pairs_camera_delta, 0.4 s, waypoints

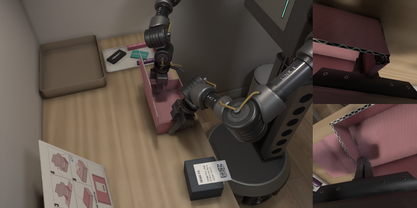R 8 -67 1289, -11 66 74, 11 75 -65, 2. L 62 102 1165, -44 67 61, 23 73 -64, 14. Camera 1770, -3 -65 -76

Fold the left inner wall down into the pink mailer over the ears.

R: position x=+0 y=+3 z=+3 rotation rx=-0.4 ry=+0.8 rz=-0.7 grip=+24 | L: position x=-1 y=+7 z=+6 rotation rx=-0.4 ry=-0.9 rz=+0.8 grip=-5
